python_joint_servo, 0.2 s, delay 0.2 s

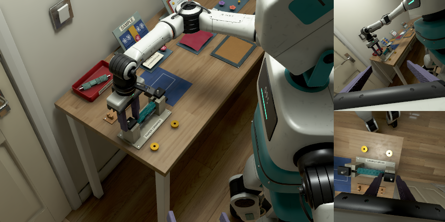R joints 81 28 -82 83 -98 93 -91, 521 -135 926, 0 0 -100, 56 83 0, 50. L joints -18 44 40 123 121 -91 106, 317 251 1059, 23 -90 -37, -95 -12 -30, 128. Torso joints 389. Base. Camera 384 616 1956, 1 -61 -79, -100 -2 0
right.servo_j([1.418, 0.484, -1.430, 1.448, -1.713, 1.623, -1.590])
right.gripper.move(0.050)
left.servo_j([-0.315, 0.764, 0.699, 2.153, 2.107, -1.580, 1.846])
left.gripper.move(0.128)
torso.move(0.389)
base.move(0.000, 0.000, 0.000)

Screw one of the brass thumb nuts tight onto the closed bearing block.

right.servo_j([1.462, 0.506, -1.391, 1.625, -1.659, 1.702, -1.341])
right.gripper.move(0.047)
